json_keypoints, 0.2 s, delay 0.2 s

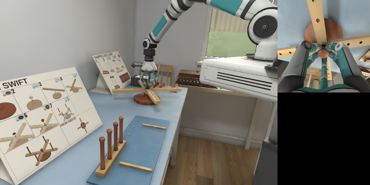R 700 0 113, 0 -1 -100, 4 -100 1, 28, tips 0 -23 146, 21 -6 146, 13 17 146, -11 19 146, -22 -5 146. Camera -209 736 428, 77 -56 -31, -58 -81 4
{"arm": {"points": [700.3, 0.5, 233.4, 699.4, 23.4, 113.3, 701.5, -24.1, 113.6], "thumb": [0.0, -22.8, 146.1], "index": [20.6, -5.9, 146.4], "middle": [12.5, 16.7, 146.3], "ring": [-10.9, 18.7, 146.2], "little": [-22.3, -5.4, 146.3]}}

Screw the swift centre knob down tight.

{"arm": {"points": [698.1, 0.1, 234.4, 709.7, 10.5, 114.3, 686.0, -12.0, 114.5], "thumb": [0.0, -12.5, 140.9], "index": [4.9, -1.5, 137.9], "middle": [0.5, 4.5, 137.3], "ring": [-7.0, 5.5, 139.1], "little": [-5.6, -1.8, 137.8]}}
